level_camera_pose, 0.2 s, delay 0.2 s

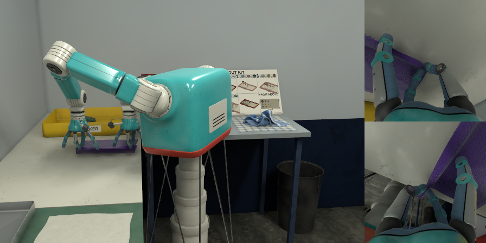R -223 525 1537, 1 100 -1, 19 0 98, 0, tips 0 -4 123, 76 0 122, 0 9 121, -80 0 120. L -440 524 1516, 0 100 -1, -20 -1 -98, 1, tips 0 5 123, 79 0 120, 0 -10 123, -77 0 121. Base. Camera 573, 0 26 97, 100 0 0
R444631634501600499519500598000t500500500i500500500m500500500r500500500 L390631629500600499480499402001t500500500i500500500m500500500r500500500 B500500500

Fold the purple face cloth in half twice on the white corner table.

R444630635501600499519500598000t500528475i499500500m500462465r505500502 L390630631500600499480499402000t500471474i497500501m500539462r502500501
